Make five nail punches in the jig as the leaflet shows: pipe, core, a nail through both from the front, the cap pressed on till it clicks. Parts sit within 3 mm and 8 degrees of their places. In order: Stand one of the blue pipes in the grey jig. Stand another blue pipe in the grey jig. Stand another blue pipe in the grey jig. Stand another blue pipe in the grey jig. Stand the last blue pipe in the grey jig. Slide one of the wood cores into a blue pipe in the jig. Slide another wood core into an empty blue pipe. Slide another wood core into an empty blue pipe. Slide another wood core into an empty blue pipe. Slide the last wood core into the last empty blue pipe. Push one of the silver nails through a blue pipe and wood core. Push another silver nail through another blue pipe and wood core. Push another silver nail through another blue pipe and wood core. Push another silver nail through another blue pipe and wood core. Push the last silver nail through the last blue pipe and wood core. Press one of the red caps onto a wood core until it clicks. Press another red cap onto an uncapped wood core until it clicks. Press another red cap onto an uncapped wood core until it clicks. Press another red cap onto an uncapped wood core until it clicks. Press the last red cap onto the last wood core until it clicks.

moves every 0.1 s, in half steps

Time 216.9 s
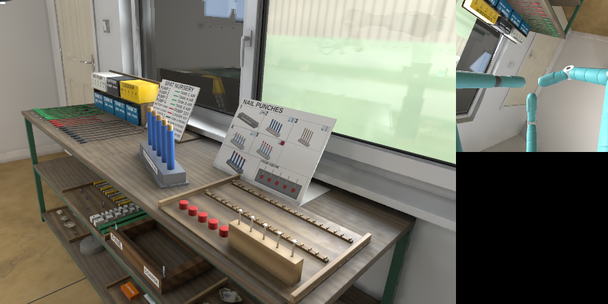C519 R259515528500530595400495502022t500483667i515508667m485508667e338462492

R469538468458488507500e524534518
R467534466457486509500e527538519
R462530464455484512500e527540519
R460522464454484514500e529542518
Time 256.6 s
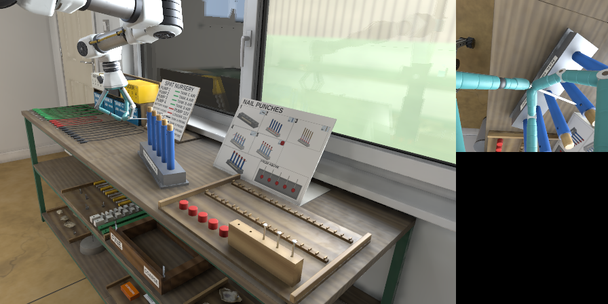C519 R405579556513599505589486544004t500489667i506504667m494503667e455483485

hold
R501500498502500501500
hold
Rt500501500
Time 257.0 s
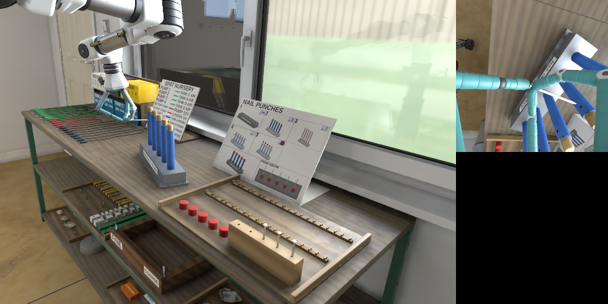C519 R406580556513599506589486544004t500489667i506504667m495503667e455483485

hold
hold
hold
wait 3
R501498498503500495500
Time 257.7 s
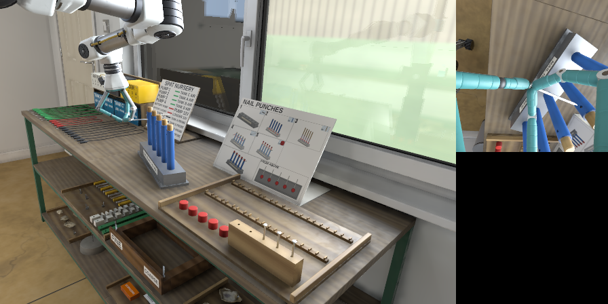C519 R406580556512599506589486544004t500489667i506504667m495503667e455483484

R504498499504500493500t500502499
Ri494499496
R502496499
hold
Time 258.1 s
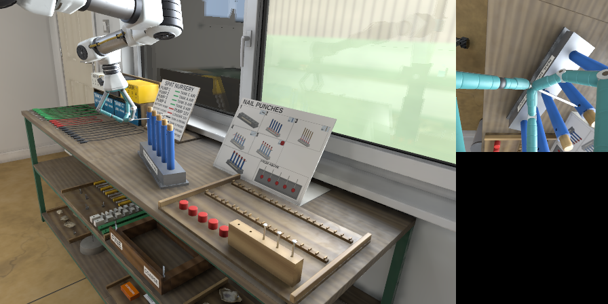C519 R406580556516598507588483544004t500489667i506504666m494503667e455483485

Ri495498497
hold
hold
R502498499
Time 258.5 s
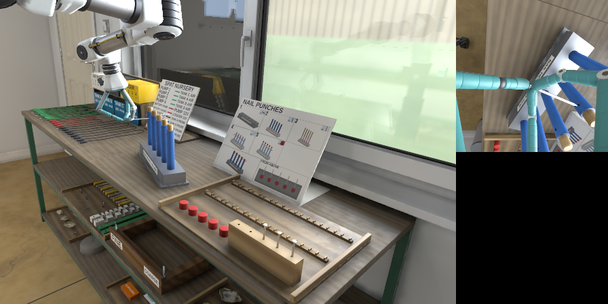C519 R406580557516598508588483544004t500489667i506504666m495503667e455483485

R502498501501496502500
R504500501
R506500500
R508502498
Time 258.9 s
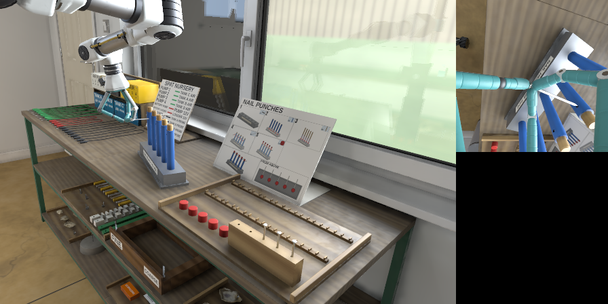C519 R407581557515599508588483545004t500489667i506504666m495503667e455483485

R508502498
R510500499
R511498501
R511496503
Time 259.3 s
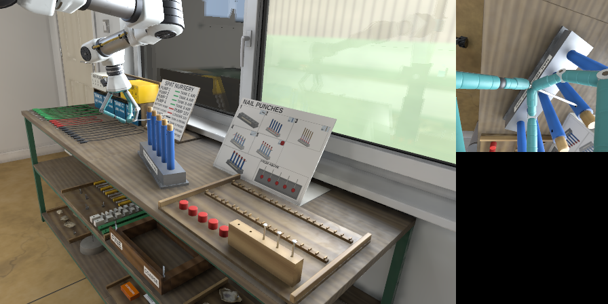C519 R409581558515599508588483545004t500489667i506504666m495503667e456482484

R509496503
R507496502
hold
hold
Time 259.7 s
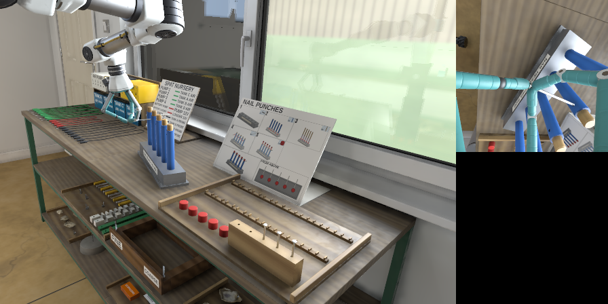C519 R410581558515599508588483545004t500489667i506504666m495503667e456482484

hold
R511496501
R521496506
R533496511
R537496512
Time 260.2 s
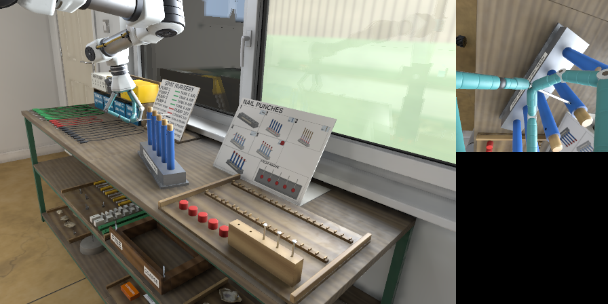C519 R412581559515599508588483545004t500489667i506504666m495503667e456481484

R538496514
R535496512
R525496507
R513496502
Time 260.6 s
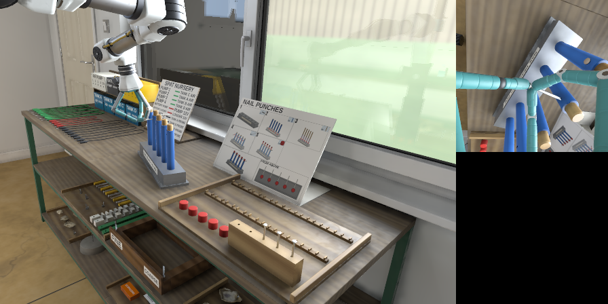C519 R418581562515599508588483545004t500489667i506504666m495503667e457480483

R504496499500500500500
hold
hold
Rt500501499i496499497m503499498
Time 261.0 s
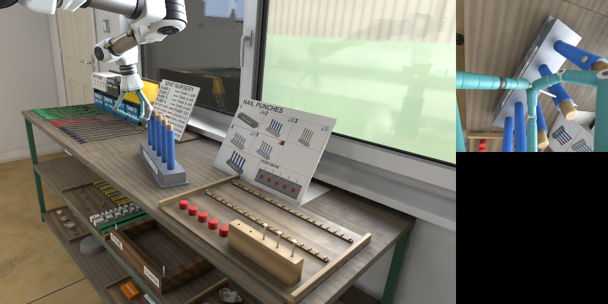C519 R419581562515599508588484545004t500489667i506504666m495503667e457480483

Ri499500500m501500500
Rt500499500i501500500m499500500
Rt500498500i501501500m499501500
Ri502501500m498501500
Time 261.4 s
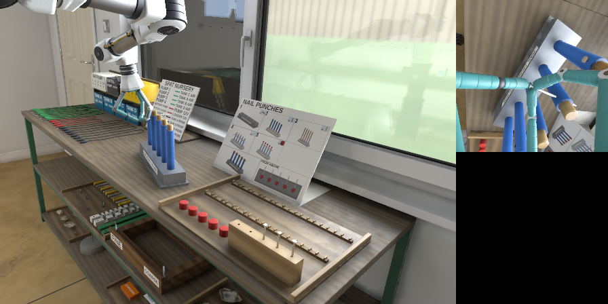C519 R419581562515599508588484545007t500488667i508504667m493504667e457480483

Rt500497500i502501500
Rt500494500i506503500m494504500
Rt500496500i506503500m493504500
hold
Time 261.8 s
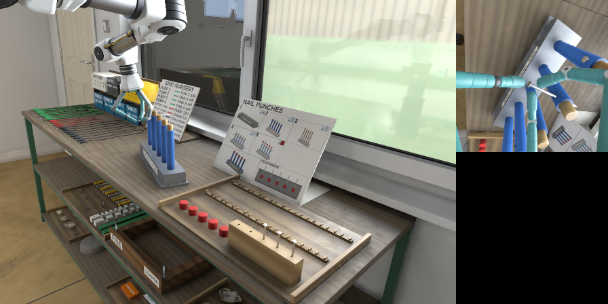C519 R419581562515599508588484545020t500482667i514507667m487508667e457480483

Rt500501501
R499498496499500498500
R499500496503502491500
R495502497509504483500
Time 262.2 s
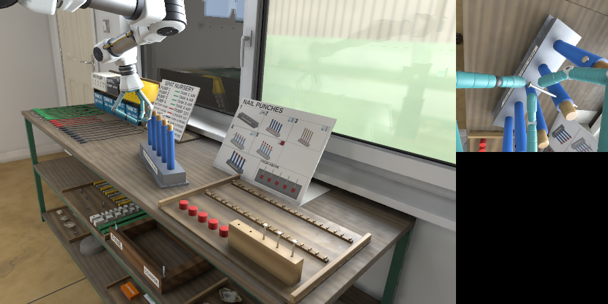C519 R419581562517598508587481545021t500483668i515508667m485508667e457481483

R488502493513504475500e483522512
R480498489515502473500
R474496485515500473500
R474496485514500471500
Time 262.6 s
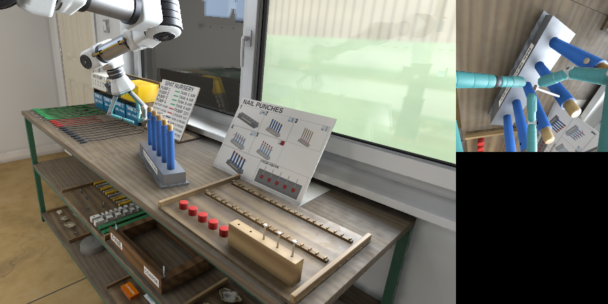C519 R417581561531594515584465542021t500483668i515508667m485508667e454484485

R477498486514500471500
R480500489515500473500
R487500491511500480500
hold
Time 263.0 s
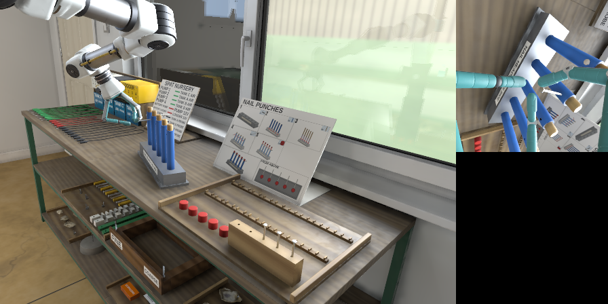C519 R415581561544587522578451539021t500483668i515508667m485508667e450490487

hold
hold
hold
R502496499t500505500i496498501m504498501
R506496500
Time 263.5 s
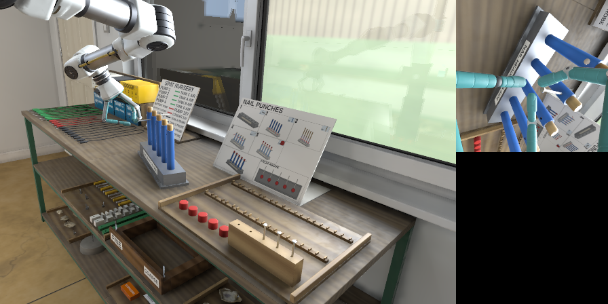C519 R415581561545587522578450538019t500485668i514508667m486508667e449491487

R509496503t500505500i496498500m504498500
R514496504t500503498i497499498m503498498
R521496508t500507496i492496495m508495495
R528496510t500502499i498499499m502499499
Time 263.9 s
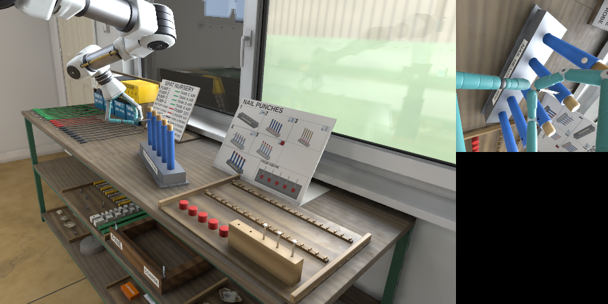C519 R417581562545587522578450538006t500491666i508505666m492504666e450490487

R538496514t500504498i496497498m504498498
R541496517t500496503i503502503m497502503
R546496519t500497502
R546496519
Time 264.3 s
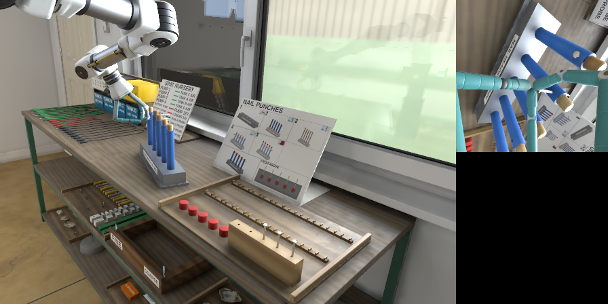C519 R424581565545587522578450538006t500490667i508505667m492505667e452488486

R538498515
R531498512
R519496507
R514496504
